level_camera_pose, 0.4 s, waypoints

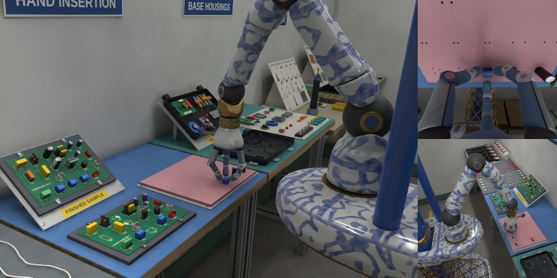R 77 482 1142, 1 100 0, 87 0 49, 26, tips 0 -21 146, 19 11 146, -18 10 146. Base. Camera 510, 2 31 95, 100 -5 0
R519621536501600500587500549026t500500500i500500500m500500500 B500500500

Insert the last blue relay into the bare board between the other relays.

R519623536501600500587499549004t500505500i496498500m506497500
